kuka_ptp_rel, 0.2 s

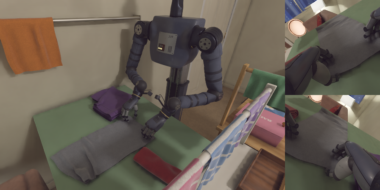R joints 4 20 -56 112 -22 -71 75, 399 -24 817, 13 19 -97, 98 -15 10, 40, tips 15 20 124, 21 75 125, 4 76 125, -12 75 122, -28 77 110. L joints -13 18 -18 115 11 -52 19, 416 127 818, 7 -22 -97, -98 15 -11, 40, tips 15 -20 124, 21 -74 125, 4 -76 125, -12 -75 122, -28 -77 109. Torso joints 789. Base. Camera 905 490 1441, -65 -55 -53, -66 75 3

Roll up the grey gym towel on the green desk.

R: PTP_REL {A1 -0.42, A2 0.08, A3 -0.34, A4 -0.14, A5 -1.72, A6 0.68, A7 0.68}
R: GRIP(17.1)
R: SET_thumb({thumb_x 1.0, thumb_y 17.6, thumb_z -4.4})
R: SET_index({index_x 0.0, index_y -9.6, index_z -1.0})
R: SET_middle({middle_x 0.0, middle_y -4.5, middle_z -1.6})
L: PTP_REL {A1 -0.88, A2 0.07, A3 0.11, A4 0.29, A5 -0.47, A6 1.49, A7 -0.08}
L: GRIP(18.5)
L: SET_thumb({thumb_x 0.6, thumb_y -18.1, thumb_z -4.5})
L: SET_index({index_x 0.0, index_y 9.6, index_z -2.0})
L: SET_middle({middle_x 0.0, middle_y 4.4, middle_z -1.1})
